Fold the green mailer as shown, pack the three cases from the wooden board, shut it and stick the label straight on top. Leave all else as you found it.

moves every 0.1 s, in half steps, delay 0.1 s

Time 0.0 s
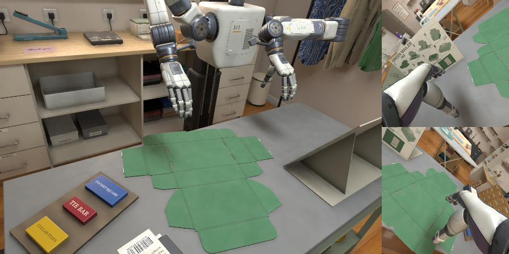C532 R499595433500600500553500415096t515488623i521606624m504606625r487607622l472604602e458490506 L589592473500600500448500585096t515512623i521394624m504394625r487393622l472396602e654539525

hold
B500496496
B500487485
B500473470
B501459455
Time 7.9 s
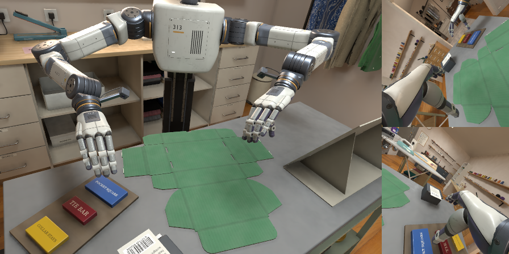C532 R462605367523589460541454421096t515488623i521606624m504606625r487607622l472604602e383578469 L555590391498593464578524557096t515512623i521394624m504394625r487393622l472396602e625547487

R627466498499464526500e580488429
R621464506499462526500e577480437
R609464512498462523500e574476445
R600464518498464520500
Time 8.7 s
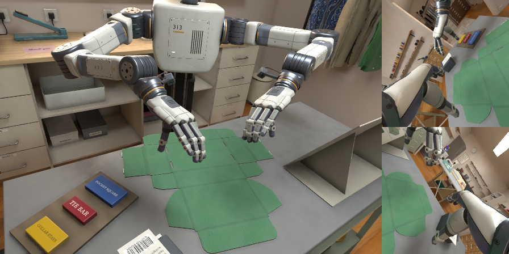C532 R503592371511593466584473453096t515488623i521606624m504606625r487607622l472604602e412570447 L555590392497593464578524557096t515512623i521394624m504394625r487393622l472396602e625547487

R535486513497486508500
R519492508499492504500
R508498503
hold
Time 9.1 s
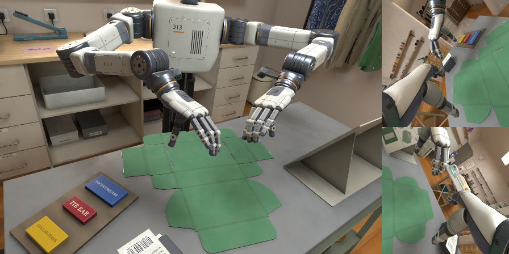C532 R509590373510593466589476461096t515488623i521606624m504606625r487607622l472604602e417568444 L555590392497593464578524557096t515512623i521394624m504394625r487393622l472396602e625547487

hold
hold
Le502512501
Le501534498
Le503544500
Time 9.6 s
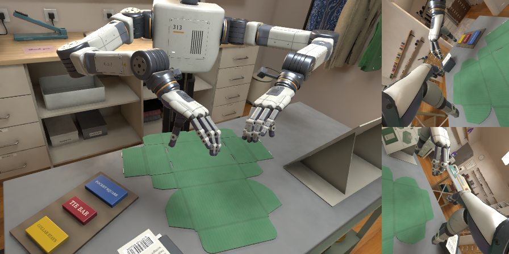C532 R509590373510593466589476461096t515488623i521606624m504606625r487607622l472604602e417568444 L555590392497593464578524557096t515512623i521394624m504394625r487393622l472396602e625548487

Re500500500 Le500546500
R500500500 Le498542499
Le495546497
hold
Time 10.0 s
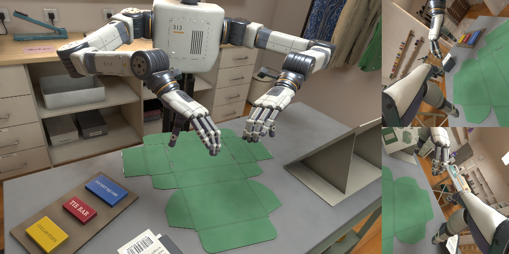C532 R509590373510593466589476461096t515488623i521606624m504606625r487607622l472604602e417568444 L556590392498593464578524557096t515512623i521394624m504394625r487393622l472396602e625559486

Le497518498
hold
hold
hold
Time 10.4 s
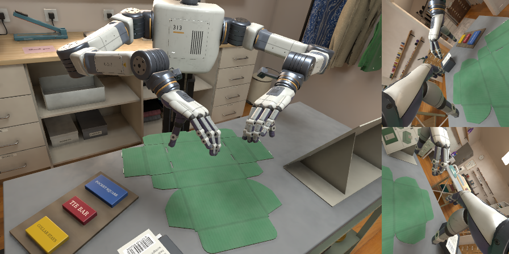C532 R509590373510593466589476461096t515488623i521606624m504606625r487607622l472604602e417568444 L556590391498593464578524557096t515512623i521394624m504394625r487393622l472396602e625561486

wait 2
R500506500 L500506500
R500518500e499518502 L500518500e500520500
R500534500e499534502 L500534500e500536500
R500548500e499546502 L500548500e500546500
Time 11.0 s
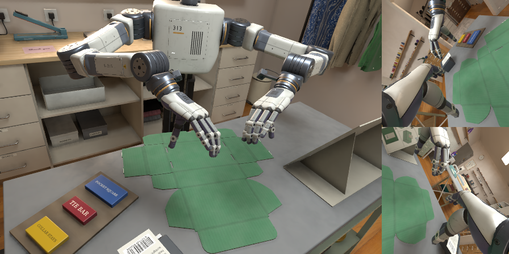C532 R509593373510593466589476461096t515488623i521606624m504606625r487607622l472604602e417571444 L555594392497593464578524557096t515512623i521394624m504394625r487393622l472396602e625564486

R501554498e499548502 L501554498e502546501
R500554500e499548502 L500554500e502548501
R500546500e499544502 L500544500e500546500
R500538500e500540500 L500538500e500540500
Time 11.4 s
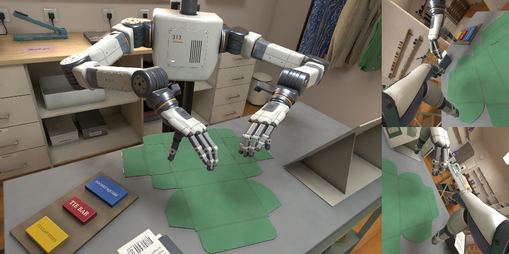C532 R509604373510593466589476461096t515488623i521606624m504606625r487607622l472604602e417580444 L555604392497593464578524557096t515512623i521394624m504394625r487393622l472396602e625574486

R500538500e500540500 L500540500e500540500
R500540500e498542499 L500540500e500542500
R500546500e499544502 L500544500e500546500
R500540500e500540500 L500540500e500540500
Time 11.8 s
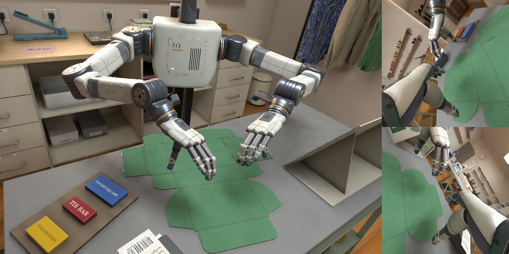C532 R509612373510593466589476461096t515488623i521606624m504606625r487607622l472604602e417589444 L555612391497593464578524557096t515512623i521394624m504394625r487393622l472396602e625582486

R500540500e500540500 L500540500e500538500
R500538500e500540500 L500540500e500540500
R500540500e500540500 L500540500e500542500
R500540500e500540500 L500540500e500540500
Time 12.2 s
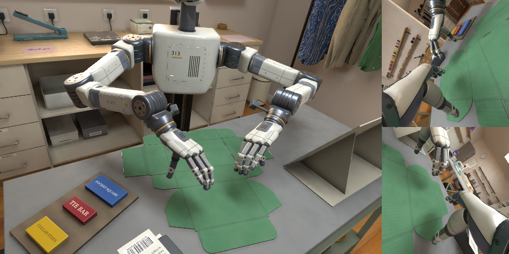C532 R509620373510593466589476461096t515488623i521606624m504606625r487607622l472604602e417597444 L555620392497593464578524557096t515512623i521394624m504394625r487393622l472396602e625590486

R500540500e500540500 L500538500e500538500
R500536500e500538500 L500536500e500538500
R500526500e498532499 L500526500e500534500
R500512500
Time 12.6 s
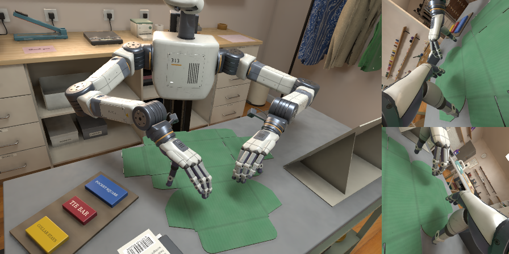C532 R509627373510593466589476461096t515488623i521606624m504606625r487607622l472604602e417604444 L555627391497593464578524557096t515512623i521394624m504394625r487393622l472396602e625598486

hold
hold
hold
L500504500
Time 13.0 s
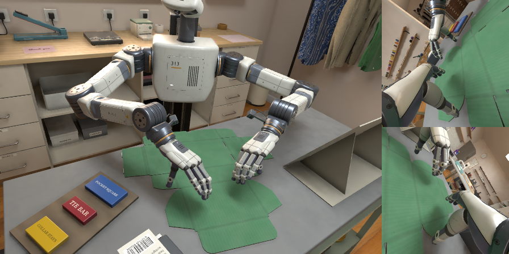C532 R509627373510593466589476461096t515488623i521606624m504606625r487607622l472604602e417605444 L555627392498593464578524557096t515512623i521394624m504394625r487393622l472396602e625598486

hold
R500510500 L500510500
R501522498 L498522499
R500534497 L500534497
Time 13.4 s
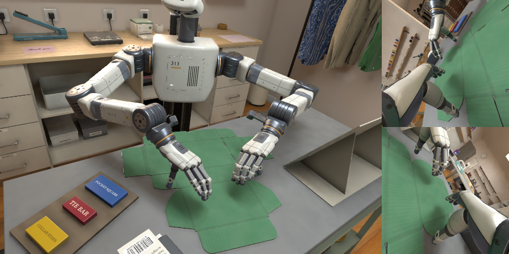C532 R509629373510593466589476461096t515488623i521606624m504606625r487607622l472604602e417606444 L555629392497593464578524557096t515512623i521394624m504394625r487393622l472396602e625599486

R501540496 L498540496
R506534502498500499500 L492532497
R517518510 L478518499
R517516504500500500500 L477516484
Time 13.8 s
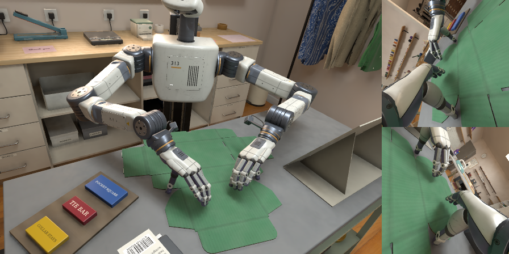C532 R510633374510593465589475461096t511487622i521606624m504606625r487607622l472604602e418608445 L554633391498593464578524557096t511514622i521394624m504394625r487393622l472396602e624601486

R507512490t507502501 L481514462t506496502
R494510478t510504502 L489510443t508492504
R488510472t510506503 L491510437t507489505
R487514471t507507503 L494512437t506487505
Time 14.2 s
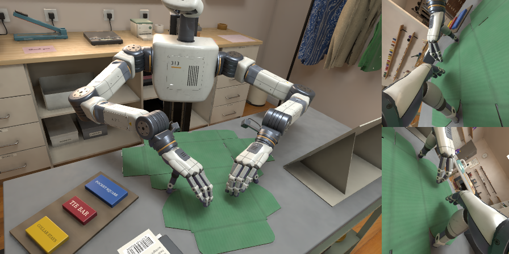C532 R510633372509593465589477461096t517483621i521606624m504606625r487607622l472604602e419607444 L551633383499593465579523558096t515519620i521394624m504394625r487393622l472396602e618601478

R487516471t503508503 L493514441t504487505
R485518472t499509503 L494514447t503486505
R489518475t497509503 L494514454t502485505
R490514480t496509503 L502512467t501485505e487502488
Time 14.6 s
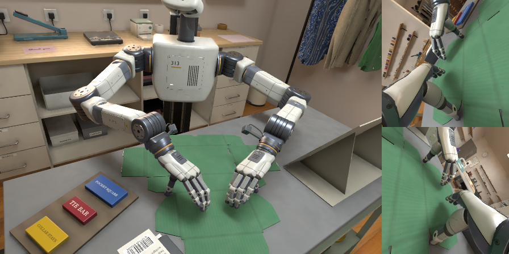C532 R508633368509594466589477460096t520485622i521606624m504606625r487607622l472604602e420607444 L550633374499594465578522558096t517516622i521394624m504394625r487393622l472396602e611602472

R491510489t495509503 L513508482t501485504
R490496493t495509503 L520496492t500486504
R492480494 L520480497
R493460495t497504501 L514460498t499495501
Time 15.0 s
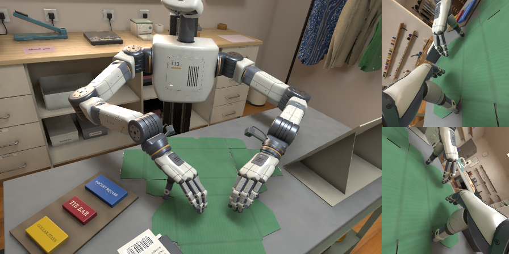C532 R506632367509593466589477460096t515494625i521606624m504606625r487607622l472604602e419607444 L553632372498594465578523558093t518502626i521394624m504394625r487393622l472396602e612601472

R493444500t500496499 L509444501t498505499
R494452501t501494498 L505452503t498510497
R497474500t501494498 L503474500t498510497
Lt499507498
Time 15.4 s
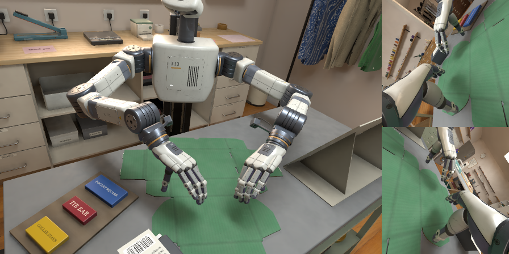C532 R505623367510593465589476461096t515491624i521606624m504606625r487607622l472604602e419604443 L554623372498593464578524557096t516507624i521394624m504394625r487393622l472396602e612598472

R501502498
hold
L499500502
hold
